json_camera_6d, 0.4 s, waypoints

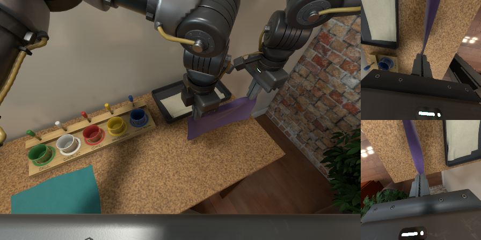R 226 -81 551, -1 54 84, -40 -78 49, 2. L 48 -16 509, -1 53 85, 39 78 -49, 2. Base. Head 0 56. Camera 1441, 0 -56 -83
{"right": {"position": [0.226, -0.081, 0.551], "rotation": [-0.915, 0.334, -0.226, -0.403, -0.776, 0.485], "gripper": 0.002}, "left": {"position": [0.048, -0.016, 0.509], "rotation": [0.919, -0.328, 0.217, 0.393, 0.779, -0.488], "gripper": 0.002}, "base": [0.000, 0.000, 0.000], "head": [0.001, 0.978]}

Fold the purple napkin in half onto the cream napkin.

{"right": {"position": [0.202, -0.123, 0.574], "rotation": [-0.909, 0.350, -0.228, -0.415, -0.817, 0.401], "gripper": 0.003}, "left": {"position": [0.025, -0.057, 0.531], "rotation": [0.912, -0.340, 0.229, 0.406, 0.821, -0.401], "gripper": 0.004}, "base": [0.000, 0.000, 0.000], "head": [0.002, 0.978]}
